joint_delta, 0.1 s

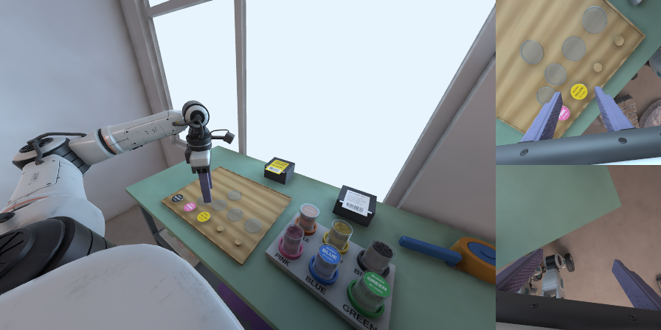R joints 151 78 -119 111 -67 114 -120, 330 -400 273, 0 0 -100, -42 -91 0, 128. L joints 104 95 -92 114 -86 102 -15, 326 473 136, 0 -1 -100, -56 -83 1, 60. Torso joints 310. Base. Camera 131 66 502, 58 63 -52, 73 -68 0

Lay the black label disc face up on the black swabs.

R500498500499501501500500 L537546478443473523410500 T499 B500500500
